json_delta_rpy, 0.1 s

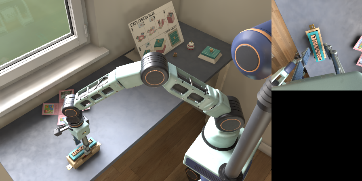R 509 360 85, 2 -1 -100, 99 -11 2, 60. Base. Camera -90 722 1108, 44 -55 -71, -78 -62 0

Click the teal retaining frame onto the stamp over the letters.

{"arm": {"position": {"x": -2.2, "y": -1.6, "z": 14.9}}}
